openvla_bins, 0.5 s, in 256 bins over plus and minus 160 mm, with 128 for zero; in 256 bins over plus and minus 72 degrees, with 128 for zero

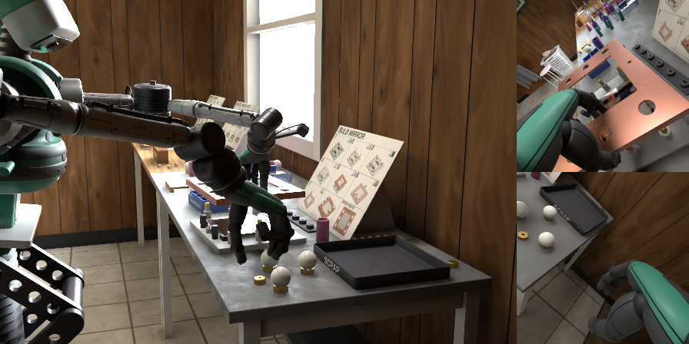R -1 134 932, 0 98 19, 89 -9 44, 43, tips 15 18 124, 24 76 126, 6 76 125, -10 40 66, -21 39 60. L -3 51 1434, 1 97 26, 36 24 -90, 59, tips 16 -9 124, 24 -83 125, 6 -83 125, -10 -43 56, -22 -42 51. Base. Camera 1222, -1 -98 -19

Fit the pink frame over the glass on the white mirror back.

128 128 128 128 128 128 115 128 128 128 128 128 128 128 128 128 128 128 128 128 128 128 128 128 128 128 128 128 119 128 128 128 128 128 128 128 128 128 128 128 128 128 128 128 126 120 128
